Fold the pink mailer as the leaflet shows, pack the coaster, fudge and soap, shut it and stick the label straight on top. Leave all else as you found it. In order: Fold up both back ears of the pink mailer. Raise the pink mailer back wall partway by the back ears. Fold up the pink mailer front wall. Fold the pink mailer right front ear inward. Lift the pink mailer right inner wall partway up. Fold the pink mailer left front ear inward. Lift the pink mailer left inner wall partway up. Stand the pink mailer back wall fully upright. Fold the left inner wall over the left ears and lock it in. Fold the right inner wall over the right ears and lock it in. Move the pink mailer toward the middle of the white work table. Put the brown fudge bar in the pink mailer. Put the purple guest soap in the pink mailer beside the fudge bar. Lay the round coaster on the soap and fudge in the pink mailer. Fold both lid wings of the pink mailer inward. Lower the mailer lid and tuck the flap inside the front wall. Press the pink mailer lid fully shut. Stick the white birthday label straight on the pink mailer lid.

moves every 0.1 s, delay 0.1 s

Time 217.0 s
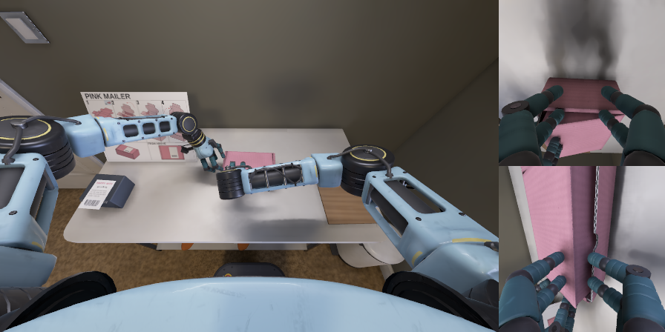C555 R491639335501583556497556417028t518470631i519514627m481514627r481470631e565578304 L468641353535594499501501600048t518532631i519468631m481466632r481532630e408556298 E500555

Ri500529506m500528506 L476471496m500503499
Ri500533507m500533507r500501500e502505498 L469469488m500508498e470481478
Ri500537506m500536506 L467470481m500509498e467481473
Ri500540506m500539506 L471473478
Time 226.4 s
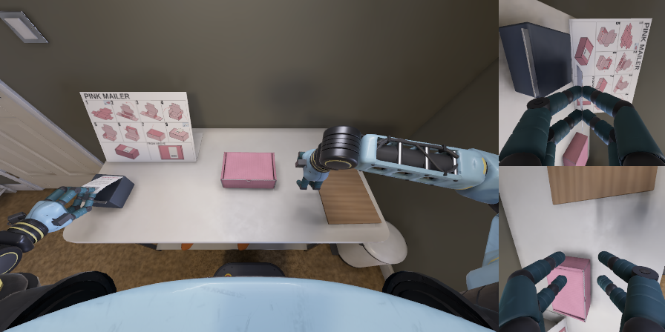C555 R545615324502594534497534406042t518471632i519529631m481529631r481471631e616561279 L373621310505543590503410542000t518506630i519494630m481495630r481506630e380536217 E500555

L542500508500499499500e523566448
L548499511
L555499513
L556498514e534569480
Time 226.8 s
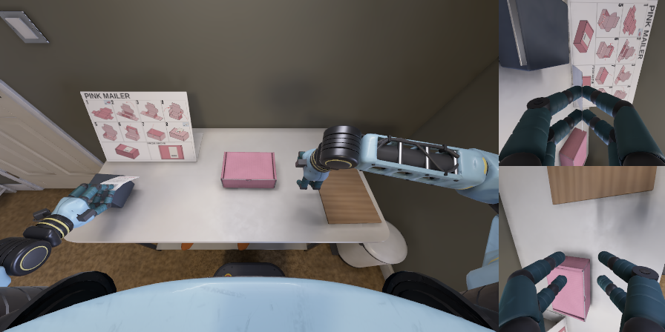C555 R546614325502594534497534406042t518471632i519529631m481529631r481471631e616561280 L388622313505543590502410543000t518506630i519494630m481495630r481506630e387557199 E500555

L546497511e526549492
L532497508e516530498
L523499505500500501500e502511503
L520500504e484490512
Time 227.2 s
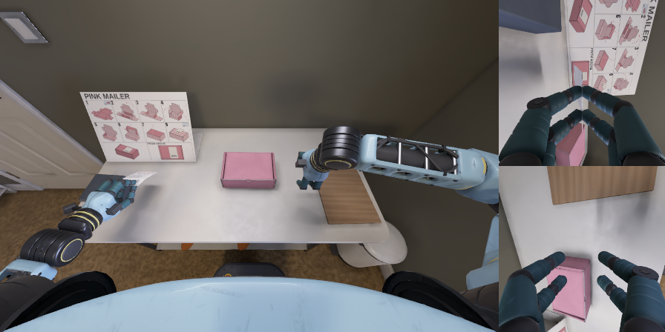C555 R545615325502594534497534406042t518471632i519529631m481529631r481471631e616561279 L403621317504543590502410542000t518506630i519494630m481495630r481506630e398577193 E500555

L520501503499500500500e466469523
L527501505e452454542
L542499510501500500500e445452569
L556496514e449458596
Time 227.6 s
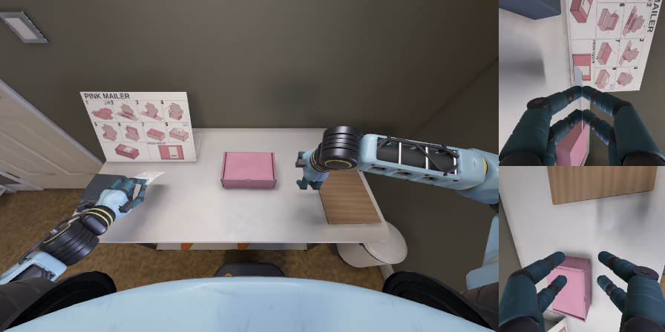C555 R545614325502594534497534406042t518471632i519529631m481529631r481471631e616561280 L411623319504545589503411545000t518506630i519494630m481495630r481506630e389570200 E500555

L565495515503499499500e463471614
L566497515e483482623
L565498513e503496620
L565499513e518508608
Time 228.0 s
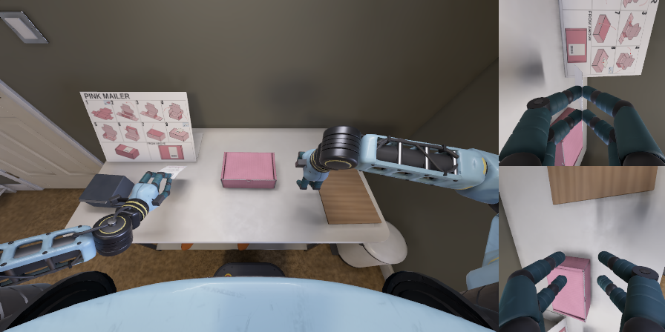C555 R545615324502594534497534406042t518471632i519529631m481529631r481471631e616561279 L432622324503542591502409542000t518506630i519494630m481495630r481506630e374558236 E500555

L567499512e530523591
L566499512500499499500e540529579
L566499512
L565499512m500513494r500485492
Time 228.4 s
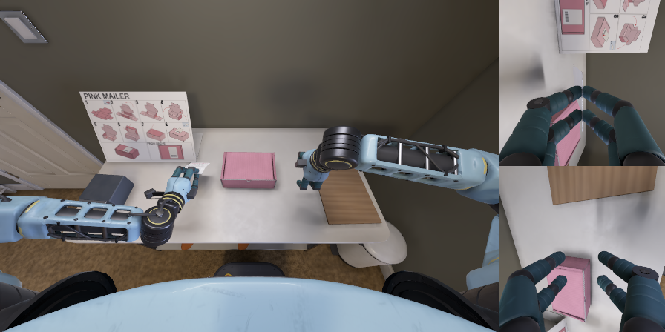C555 R545614324502594534497534406042t518471632i519529631m481529631r481471631e616561279 L454621329502542591501409542000t518506630i519494630m481495630r481506630e382564270 E500555

L565499513500500500500
L564499513
L564499512500500500500
L564499512e562516531
